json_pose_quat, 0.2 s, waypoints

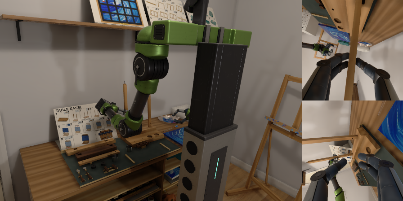R 419 -307 192, 70 60 -39, -35 -20 -92, 26, tips 0 -22 145, 12 21 146, -12 21 146. L 620 18 227, -10 -91 -41, 99 -4 -16, 10, tips 0 13 145, 12 -14 147, -12 -14 146. Base. Camera -619 762 773, 75 -59 -29, -61 -79 6
{"right": {"position": [0.419, -0.307, 0.192], "rotation": [0.508, -0.745, 0.377, -0.212], "gripper": 0.026, "thumb": [0.000, -0.022, 0.145], "index": [0.012, 0.021, 0.146], "middle": [-0.012, 0.021, 0.146]}, "left": {"position": [0.620, 0.018, 0.227], "rotation": [0.325, 0.574, 0.613, -0.435], "gripper": 0.010, "thumb": [0.000, 0.013, 0.145], "index": [0.012, -0.014, 0.147], "middle": [-0.012, -0.014, 0.146]}, "base": [0.000, 0.000, 0.000]}

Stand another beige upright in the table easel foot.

{"left": {"position": [0.619, 0.018, 0.220], "rotation": [0.324, 0.574, 0.614, -0.434], "gripper": 0.000, "thumb": [0.000, -0.010, 0.133], "index": [0.012, 0.009, 0.136], "middle": [-0.012, 0.006, 0.136]}}
